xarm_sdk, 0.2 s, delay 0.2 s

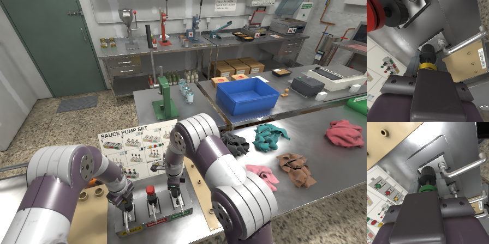R 418 -100 954, 0 0 -100, -94 33 0, 41. L 415 120 952, 0 0 -100, -71 71 0, 40. Base. Camera 24 -22 1696, 73 -22 -65, -28 -96 0
right.set_servo_cartesian([418.2, -99.7, 953.8, 179.8, -0.3, -109.2])
right.set_gripper_position(370)
left.set_servo_cartesian([415.2, 120.0, 952.3, 179.9, 0.2, -134.9])
left.set_gripper_position(363)
base.move(0.0, 0.0, 0.0)

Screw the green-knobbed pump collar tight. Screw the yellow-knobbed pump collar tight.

right.set_servo_cartesian([418.0, -101.4, 951.7, 180.0, -0.3, -147.3])
right.set_gripper_position(505)
left.set_servo_cartesian([414.9, 117.9, 951.2, 180.1, 0.4, -172.3])
left.set_gripper_position(498)
base.move(-0.2, -0.1, 0.0)
